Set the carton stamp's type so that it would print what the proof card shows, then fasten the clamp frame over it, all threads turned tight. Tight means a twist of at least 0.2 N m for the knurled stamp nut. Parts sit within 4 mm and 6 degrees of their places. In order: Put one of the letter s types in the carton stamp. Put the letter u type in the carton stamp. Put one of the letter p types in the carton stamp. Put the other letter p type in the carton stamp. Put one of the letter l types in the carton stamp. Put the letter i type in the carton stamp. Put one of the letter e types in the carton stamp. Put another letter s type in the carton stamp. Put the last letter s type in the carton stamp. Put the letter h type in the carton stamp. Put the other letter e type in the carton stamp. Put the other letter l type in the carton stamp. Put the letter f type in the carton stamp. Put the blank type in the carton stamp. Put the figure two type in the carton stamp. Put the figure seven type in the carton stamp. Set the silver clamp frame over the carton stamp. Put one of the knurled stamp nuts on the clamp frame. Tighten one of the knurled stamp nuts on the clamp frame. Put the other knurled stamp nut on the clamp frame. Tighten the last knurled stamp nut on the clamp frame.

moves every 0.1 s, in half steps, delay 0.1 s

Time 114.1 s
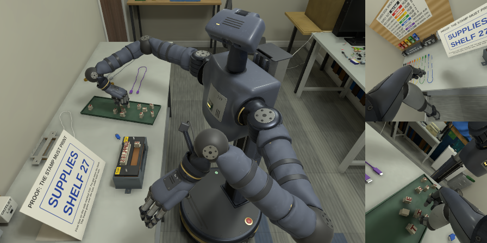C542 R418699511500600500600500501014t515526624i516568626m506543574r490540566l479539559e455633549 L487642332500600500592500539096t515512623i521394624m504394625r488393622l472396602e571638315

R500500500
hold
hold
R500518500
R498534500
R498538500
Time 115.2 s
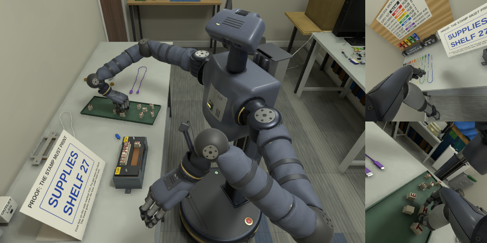C542 R418707511501600500600499502014t515526624i516568626m506543574r490540566l479539559e454636547 L488642332500600500592500539096t515512623i521394624m504394625r488393622l472396602e571638315

Rt500505500
Rt500505500i500493499
Rt500504500i500493499
Rt500503499
Rt500509497i501490497m500500498r500501498l500500498
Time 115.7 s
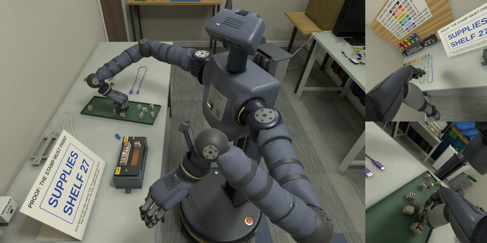C542 R418707511500600500600500502008t515530625i515562626m506543574r490540566l479539559e454636547 L488642332500600500592500539096t515512623i521394624m504394625r488393622l472396602e571638315

Rt501514495i502486494m500500497r500500497
Rt501515496m500500497r500500497l501500497
R500496500t501516495i502486495m500500497r500500497
R500474500m500500497r500500497l501501498
R502446498m500500497r500500497l500501498
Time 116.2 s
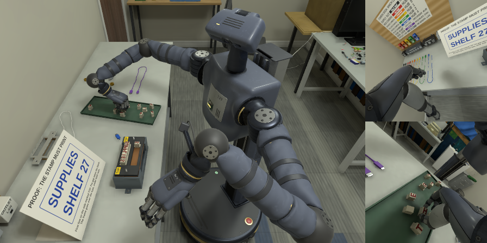C542 R418707511501600500600499502007t515531624i516560625m506544570r490540562l479539556e454636547 L488642332500600500592500539096t515512623i521394624m504394625r488393622l472396602e571638315

R505420491e509466509
R510406479m500500497r500501497l500500498
R518412452
R527430427500502500500t502514496m500500497r500501498l500501498
R534452408
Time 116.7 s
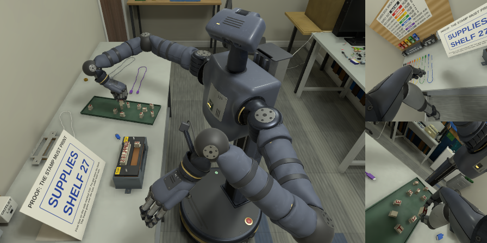C542 R421685503500600500600500501006t515531624i515561625m506544566r490541558l479540553e455629549 L488642333500600500592500539096t515512623i521394624m504394625r488393622l472396602e572638315

R537470398m500500497r499501498l500501498e479484464
R540486396500502498500e474486454
R540494394e473490450
R540498394498502500500e473494446
R538500394498504500500e472494438
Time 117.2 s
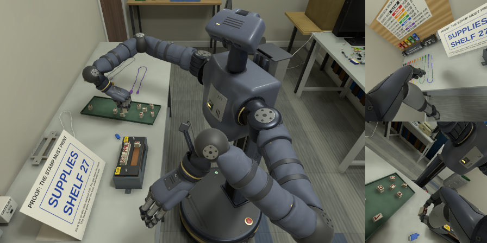C542 R431679476500600501600500500006t515531624i515561625m506544563r490542556l478541551e449625538 L488641332500600500592500539096t515512623i521394624m504394625r488393622l472396602e571638315

R540502394e474498434
R540500394e475498428
R538500392e476500420
R538500394498502500500e480500417
R539502398e487498421
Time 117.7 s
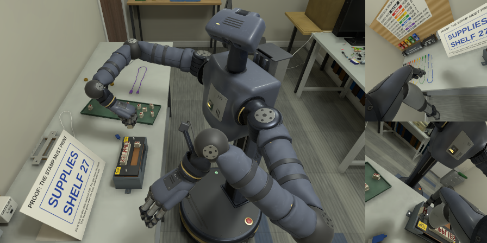C542 R441680448500600501600500498006t515531624i515561625m506544563r490542556l478541551e442624519 L488642332500600500592500539096t515512623i521394624m504394625r488393622l472396602e572638315

R535502404498502500500e491500421
R527508425e494506434
R520516452e498506460
R510514479
hold
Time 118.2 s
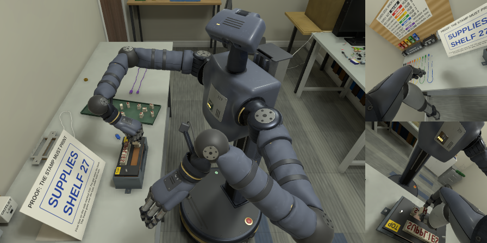C542 R449682428500600500600500497006t515531624i515561625m506544563r490542556l478541551e440625501 L488642332500600500592500539096t515512623i521394624m504394625r488393622l472396602e571638315

R498500500
hold
hold
hold
R500504500500502500500
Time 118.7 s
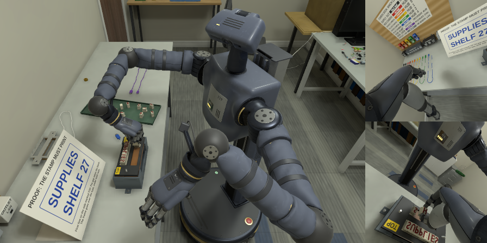C542 R449682428500600500600500497006t515531624i515561625m506544563r490542556l478541551e440625500 L488642332500600500592500539096t515512623i521394624m504394625r488393622l472396602e571638315

R500512500500504500500
R500518500500504500500
R500522500
R502522502
R502520502
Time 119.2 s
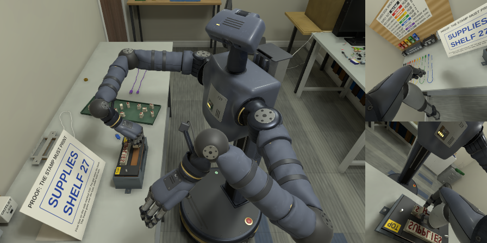C542 R449686428500600500600500495006t515531624i515561625m506544563r490542556l478541551e439627501 L488642332500600500592500539096t515512623i521394624m504394625r488393622l472396602e571638315

R500518502
R498514502
R498510502
R500506502
R502504502
